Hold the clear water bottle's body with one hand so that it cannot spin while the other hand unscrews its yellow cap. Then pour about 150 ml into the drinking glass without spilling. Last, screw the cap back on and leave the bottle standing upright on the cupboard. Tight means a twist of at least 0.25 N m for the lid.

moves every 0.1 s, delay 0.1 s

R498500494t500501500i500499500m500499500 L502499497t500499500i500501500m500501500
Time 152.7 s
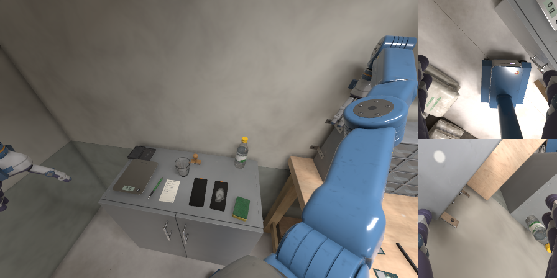C540 R639582382499600500418499443126t500425646i512574647m488574647e597549317 L372608316500600500582500557126t500575645i512426647m488426647e419527248

R496492494501501499500t500512500i500488500m500488500e493495503 L505498500501502499500t500488500i500512500m500512500
R489482494501504498500e495487498 L512499501502505497500
R481471494500506495500t500511499i500489499m500489499e495479492 L520499501503509495500t500489500i500511500m500511500
R474463494500506492500t500507499i500490499m500490499 L526499502504512493500t500492499i500511499m500511499
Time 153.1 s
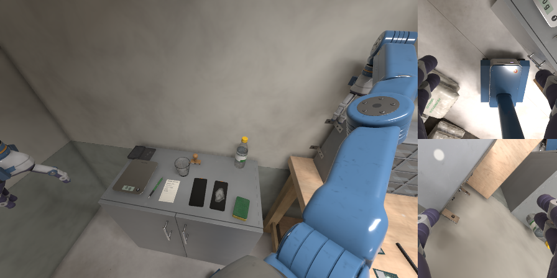C540 R636578382501600500416501446110t500436646i512563647m488563647e597547316 L374608317503600501585497553111t500565646i512437647m488437647e420527247

R466461496499504490500t500506500i500490500m500490500 L531499503505513491500t500494500i500511500m500511500
R459462498498503488500t500506500i500495500m500495500 L534500503506515490500t500494500i500511500m500511500
R453469501496500485500t500506500i500496500m500496500 L535500504506516490500t500494500i500512500m500512500
R449477502495496483500t500500501i500495500m500495500 L535500505506516490500t500493500i500512500m500512500
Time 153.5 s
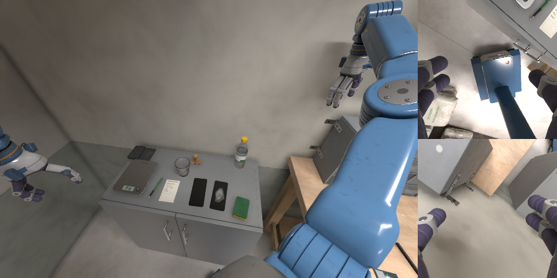C540 R623561384518598497414514451094t500443646i512554647m488554647e594536311 L387608320516599506592483534091t500557646i512449647m488449647e423524247

R451488501494493483500t500512501i500485500m500485500 L536501505506515490500t500492500i500512500m500512500
R454497499493491484500t500501500i500499500m500499500 L537500503507515490500t500492500i500512500m500512500
R460505497493490486500t500513499i500493500m500493500 L534499502506514491500t500491500i500510500m500510500
R466511497493489487500t500497499i500507500m500507500 L529499502505512492500t500491500i500505500m500505500
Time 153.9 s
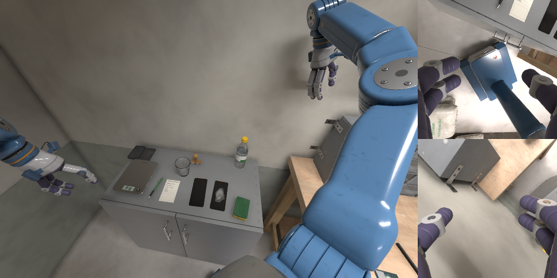C540 R604556387542590492425530441079t500450646i512546647m488546647e587527309 L402608322531595510594468512069t500548646i512463647m488463647e427523248

R469516496493487487500 L520500501507516495500t500491500i500504500m500504500
R471519496492486487500 L510500499510524499500t500489500
R474520495493486488500 L503499498514534503500t500496499i500505499m500505499
R477521495494486489500 L501499498517542504500t500486497i500513497m500513497
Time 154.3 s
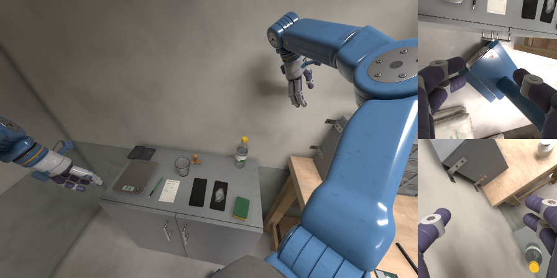C540 R590562387561579494445536425086t500448646i512551647m488551647e582523309 L408609323537592510592465481053t500537646i512467647m488467647e429523249

R479522494494485489500 L502499498519547505500t500495499i500503499m500503499
R481524494494484489500 L502499498520549506500t500486498i500507499m500507499
R482525494495484490500 L502498498521550506500t500503502i500493502m500493502
R482525495496483491500 L502498498521550505500
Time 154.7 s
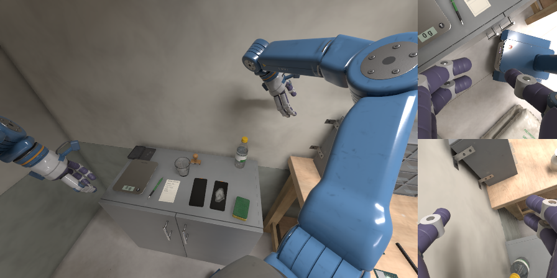C540 R581572387573568503469537412087t500447646i512551647m488551647e578521309 L408609323537592510560484422035t500527644i512475645m488475645e429523249

R482524495496483491500 L502499498520549505500t500507501
R482525495496483491500 L502499498520549506500
R482525495496483491500 L502499498520550506500
R483525496496483492500 L502499498520549506500
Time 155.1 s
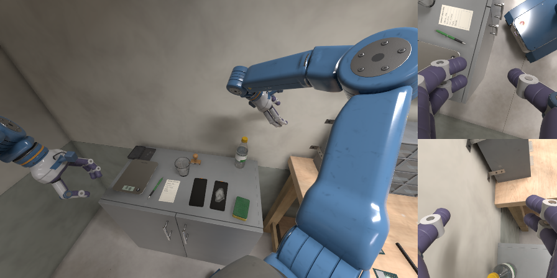C540 R572582386580558519497534406087t500447646i512551647m488551647e575520310 L408609323537592510495513401047t500533645i512469647m488469647e429523249

R483526497497482492500 L502499498520549505500
R482527497497482492500 L502499498521550505500
R482526497497482492500 L501499498520549505500
R482527498497482492500 L501499498520549506500
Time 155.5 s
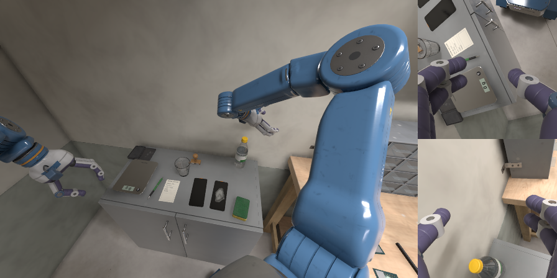C540 R563593387579549537525529408087t500447646i512551647m488551647e568519312 L408609323538592510433535434048t500533645i512468647m488468647e429523249

R482529498497482492500 L502499498521550506500
R482529498497482492500 L502499498521549506500
R482530499496482492500 L502498498520549506500
R482530499496482492500 L502498498520549506500
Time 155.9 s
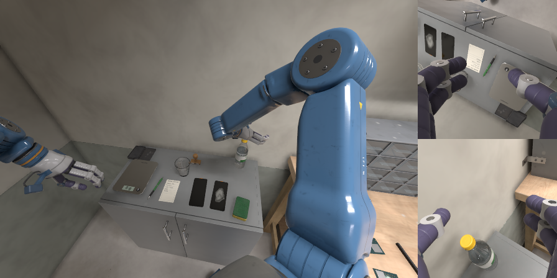C540 R554605387572542555552520417087t500447646i512551647m488551647e558519315 L408609323538592510407537505048t500533645i512468647m488468647e429523249

R482531499497482492500 L502499498515537504500
R482531499497482491500 L502499498508519502500
R483530499497483491500
R486526499498484492500 L502499498
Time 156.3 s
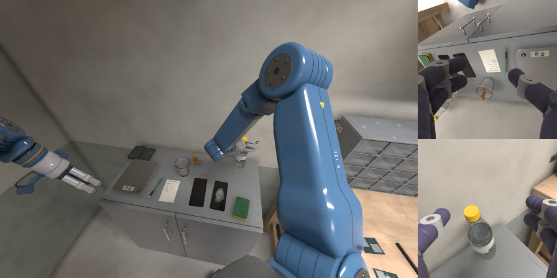C540 R545618388561536570573508432087t500447646i512551647m488551647e545524320 L408609323538592510417528548048t500533645i512468647m488468647e429523249

R489521498499486494500
R492516498499489495500
R496509499500493497500
R500503499500497499500
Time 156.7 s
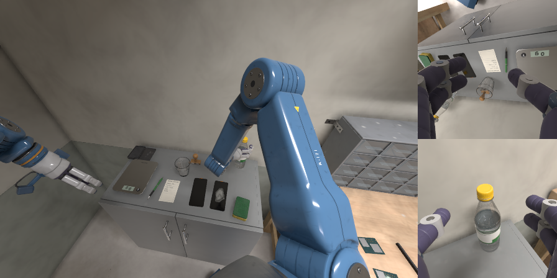C540 R539627388551533580584500446087t500447646i512551647m488551647e537530325 L408609323538592510417528548048t500533645i512468647m488468647e429522249

hold
hold
hold
hold
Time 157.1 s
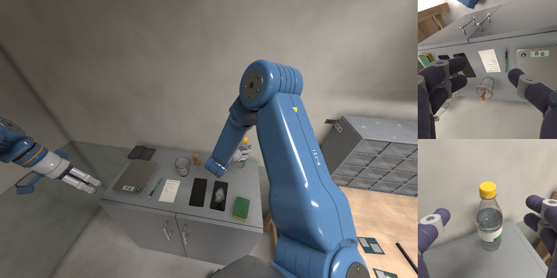C540 R539627388549533581585500448087t500447646i512551647m488551647e537531325 L408609323538592510417529548048t500533645i512468647m488468647e429522249

hold
R505498498 L503498497
hold
hold
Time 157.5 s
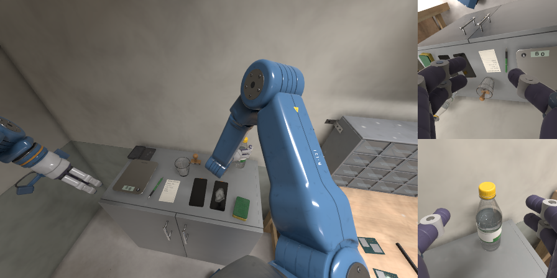C540 R540627388550533580585500447087t500447646i512551647m488551647e538531325 L408608322538592510417529548048t500533645i512468647m488468647e430522249

hold
hold
R505506503503497499500
R509514508506494497500
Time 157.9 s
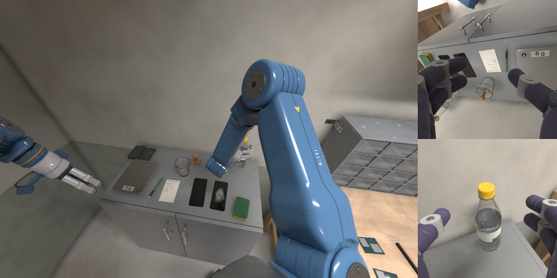C540 R540627388549532581585500448087t500447646i512551647m488551647e538531325 L408608322538592510417529548048t500533645i512468647m488468647e430522249

R513522513508492496500
R515526516509490496500
R515527516509489496500
R514527515509488496500
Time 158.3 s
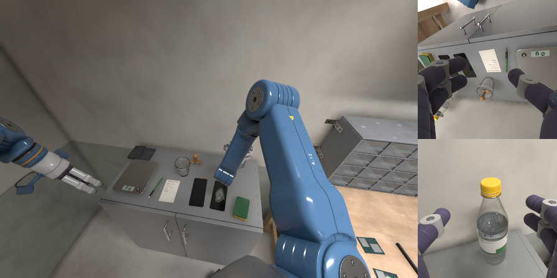C540 R543637394540521589591501459087t500447646i512551647m488551647e544544333 L408608322538592510417528548048t500533645i512468647m488468647e429522248

R513525516510488496500
R512524516509489497500
R512523518508489497500
R512521519507490497500t500509500i500494500m500494500
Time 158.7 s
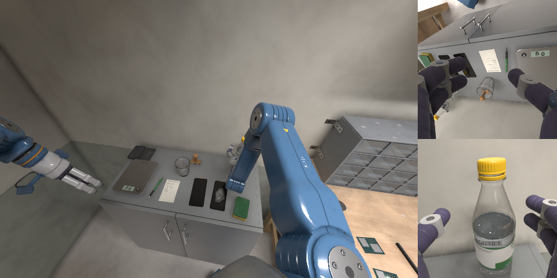C540 R547647402526507596596501474087t500447646i512551647m488551647e550561339 L408608322538592510417528548048t500533645i512468647m488468647e429522249

R511519520505494498500t500515500i500488500m500488500
R510517520503497499500
R508513520t500507500i500488500m500488500
R507511519i500495500m500495500
